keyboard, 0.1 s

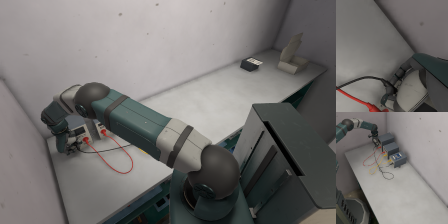R -434 716 538, 40 81 43, -65 58 -49, 1, tips 20 34 106, 19 54 109, 7 46 62. Base. Camera 758, 1 66 75, 100 -1 0

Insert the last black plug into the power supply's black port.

> r1 x1 thumb 0 2 -2 index 1 -2 -2
